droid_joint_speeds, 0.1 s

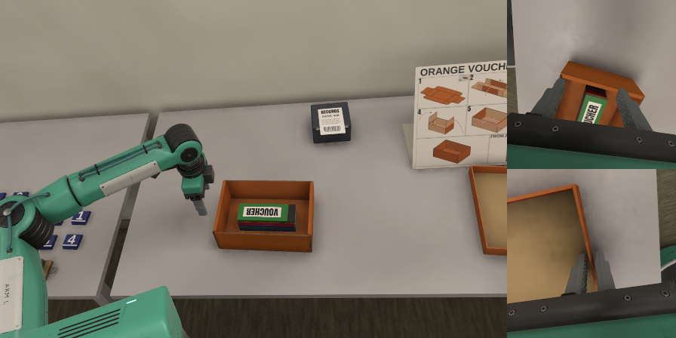R joints 115 96 -121 72 -91 83 82, 383 -819 23, 1 0 -100, -96 27 -1, 13. L joints 101 10 -94 80 101 -90 -27, 609 -44 166, -1 0 -100, 99 -11 -1, 72. Torso joints 537. Base. Camera -92 -222 1070, 65 3 -76, -11 -98 -14

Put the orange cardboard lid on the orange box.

[0.00, 0.00, 0.00, 0.00, 0.00, 0.00, 0.00, 1.00, 0.00, 0.00, 0.00, 0.00, 0.00, 0.00, 0.00, 0.34, 0.000, 0.000, 0.000, 0.00]
